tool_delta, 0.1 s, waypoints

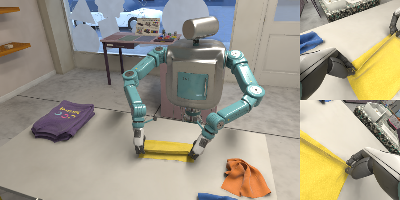R -72 792 889, 10 98 20, -22 21 -95, 0, tips 17 48 121, 26 55 125, 4 50 123. L 180 790 848, -30 86 41, 36 -30 89, 0, tips 14 -43 124, 20 -51 126, 4 -47 125. Base. Camera 1618, -2 48 88, 100 4 0

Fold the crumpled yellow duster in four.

R499504500492500499518t497481503i495507501m500513503 L499496499511497498507t501508500i501494499m501490499 B500500500
